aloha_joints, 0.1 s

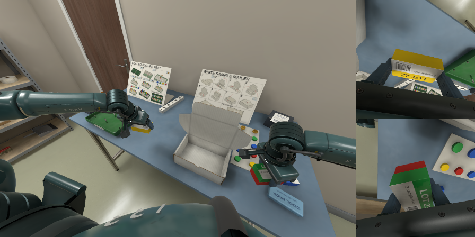R joints 90 47 -102 122 -105 93 -34, 389 -214 135, 9 -25 -96, 94 34 0, 51. L joints 105 73 -115 124 -115 65 -119, 448 315 165, 43 3 -90, -7 100 0, 86. Torso joints 478. Base. Head 18 40. Camera 110 26 556, 73 24 -64, 31 -95 0
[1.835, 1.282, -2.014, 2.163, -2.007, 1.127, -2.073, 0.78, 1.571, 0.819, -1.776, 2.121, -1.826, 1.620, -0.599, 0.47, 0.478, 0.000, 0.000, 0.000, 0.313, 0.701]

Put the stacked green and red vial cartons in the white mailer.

[1.831, 1.281, -2.017, 2.163, -2.013, 1.123, -2.071, 0.69, 1.556, 0.631, -1.757, 2.053, -1.767, 1.653, -0.379, 0.38, 0.480, 0.000, 0.000, 0.000, 0.313, 0.701]
